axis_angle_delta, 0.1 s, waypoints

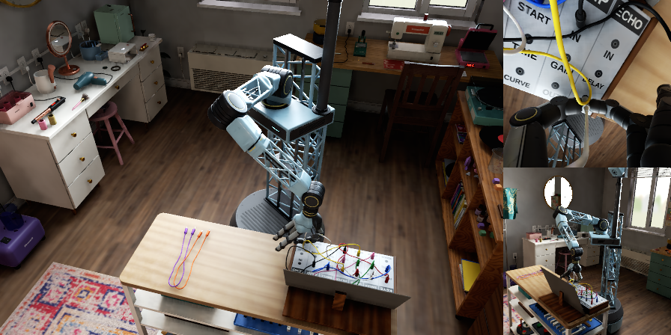R 336 549 68, 6 -3 -100, 88 -47 6, 6, tips 0 -18 157, 30 119 162, 0 11 159, -30 117 164. Base. Camera 1189 1318 1410, -46 -62 -63, -80 60 0

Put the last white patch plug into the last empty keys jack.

position: 0.0 0.0 0.4; rotation: 0.88 -0.48 -0.02 0.8; gripper: 0.0; thumb: 0.0 2.0 -1.2; index: 0.0 -1.1 0.7; middle: 0.0 -2.8 -2.0; ring: 0.0 -1.0 0.7
base: 0.0 0.0 -0.1
